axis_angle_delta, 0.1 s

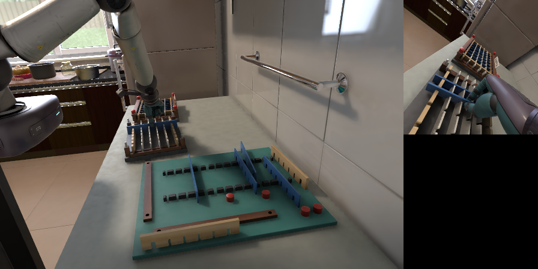R 391 376 65, -2 6 -100, 4 100 6, 0, tips 15 37 125, 17 51 126, 7 44 68, -10 40 60, -20 39 56. Base. Camera 490 -651 437, 10 91 -40, 99 -13 -6

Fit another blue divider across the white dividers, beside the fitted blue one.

position: 0.0 0.0 -0.8; thumb: 0.1 0.8 -0.2; index: 0.1 -0.8 -0.3; middle: 0.0 0.0 0.1; ring: 0.0 0.0 0.0; little: 0.1 0.1 0.0
